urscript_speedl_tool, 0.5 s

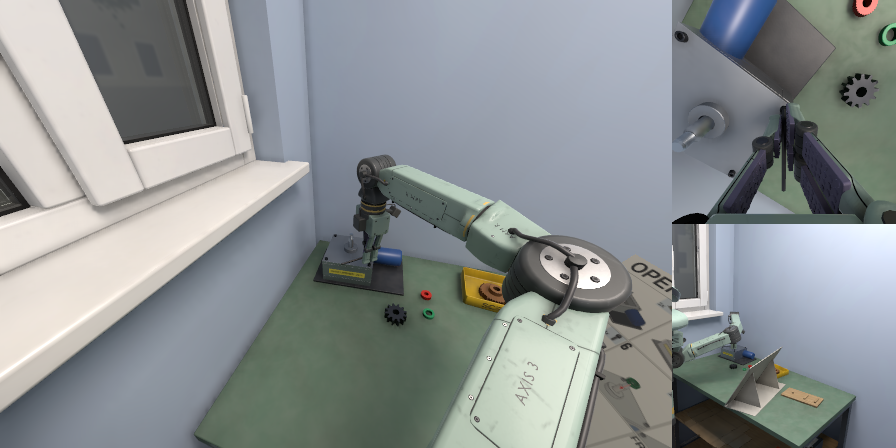R 92 415 518, 0 100 0, 42 0 -91, 4. Base. Camera 537, 0 51 86, 100 0 0

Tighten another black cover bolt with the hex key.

speedl(in_tool([-0.003, -0.031, -0.091, 0.00, 0.00, -0.12]), a=5)
rq_move(255)
set_base([0.000, 0.000, 0.000])
